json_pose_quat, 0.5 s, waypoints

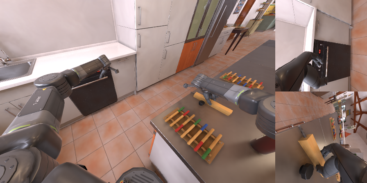R 650 -277 23, -27 -51 -82, 88 -47 0, 24, tips 16 29 124, 23 68 125, 6 68 125, -9 40 60, -21 40 54. L 620 571 73, -17 55 -82, -95 -30 0, 46, tips 15 -16 124, 24 -77 125, 6 -77 125, -10 -40 66, -22 -39 60. Base. Head 21 40. Camera 97 32 501, 68 27 -68, 36 -93 -2
{"right": {"position": [0.650, -0.277, 0.023], "rotation": [0.156, 0.816, 0.492, -0.260], "gripper": 0.024, "thumb": [0.016, 0.029, 0.124], "index": [0.023, 0.068, 0.125], "middle": [0.006, 0.068, 0.125], "ring": [-0.009, 0.040, 0.060], "little": [-0.021, 0.040, 0.054]}, "left": {"position": [0.620, 0.571, 0.073], "rotation": [0.178, -0.769, 0.564, 0.242], "gripper": 0.046, "thumb": [0.015, -0.016, 0.124], "index": [0.024, -0.077, 0.125], "middle": [0.006, -0.077, 0.125], "ring": [-0.010, -0.040, 0.066], "little": [-0.022, -0.039, 0.060]}, "base": [0.000, 0.000, 0.000], "head": [0.366, 0.697]}

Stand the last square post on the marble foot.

{"right": {"position": [0.651, -0.279, 0.053], "rotation": [0.154, 0.823, 0.489, -0.244], "gripper": 0.009, "thumb": [0.017, 0.054, 0.115], "index": [0.022, 0.053, 0.121], "middle": [0.006, 0.055, 0.120], "ring": [-0.010, 0.042, 0.057], "little": [-0.021, 0.042, 0.051]}, "left": {"little": [-0.021, -0.039, 0.060]}}
